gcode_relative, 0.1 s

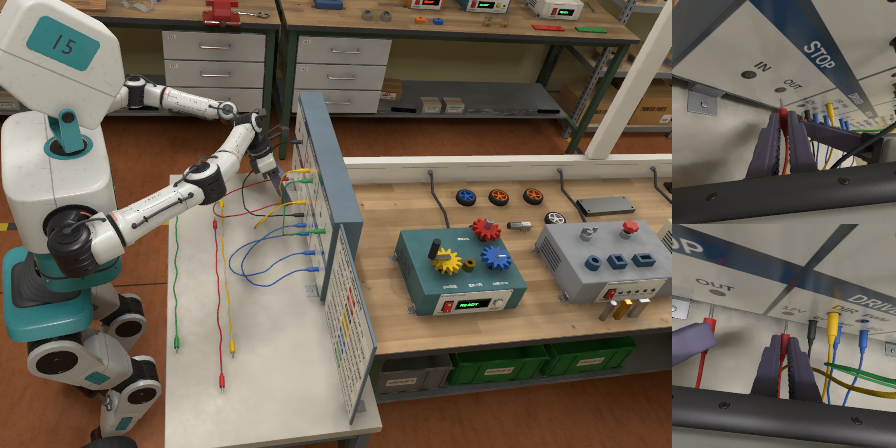R 617 18 80, 38 -32 -87, -20 -94 26, 11. L 633 114 92, 42 -81 -41, -11 -49 86, 11. Base. Camera 116 -1151 1204, 37 63 -68, 91 -39 13

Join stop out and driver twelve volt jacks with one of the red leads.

T1 G91 G1 X0.3 Y-0.6 Z0.0 A0.2 B0.5 C-0.2 S0.3
T2 G91 G1 X0.5 Y0.0 Z0.2 A0.0 B0.0 C0.0 S0.0
